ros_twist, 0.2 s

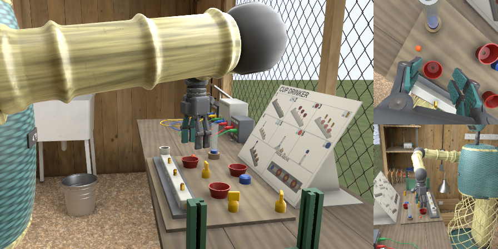R 597 353 95, 0 1 -100, 34 -94 -1, 70. Base. Camera 368 -652 374, 19 96 -21, 98 -19 1

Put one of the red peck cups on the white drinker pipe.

twist: {linear: {x: -0.025, y: -0.001, z: -0.060}, angular: {x: -0.01, y: 0.02, z: -0.27}}
gripper: {position: 0.070}
cmd_vel: {linear: {x: 0.000, y: 0.000}, angular: {z: 0.00}}
